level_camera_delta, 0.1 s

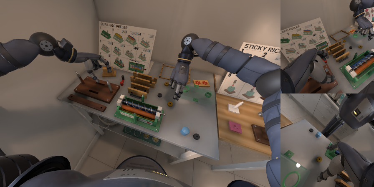R 195 421 351, -2 100 1, -30 0 -95, 96, tips 15 -12 123, 23 102 126, 6 106 125, -10 40 66, -21 39 59. L -179 345 381, 37 91 -21, -51 0 -86, 64, tips 15 -7 124, 24 -86 125, 7 -86 126, -10 -40 66, -22 -39 59. Base. Head 6 52. Camera 538, 0 79 61, 100 0 0

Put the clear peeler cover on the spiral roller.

R548509523500502498500t500500500i500504498m500500500r500500500l500500499 L500500500500500500501t499500500i500500500m500500500r500499499l500500500 B500500500
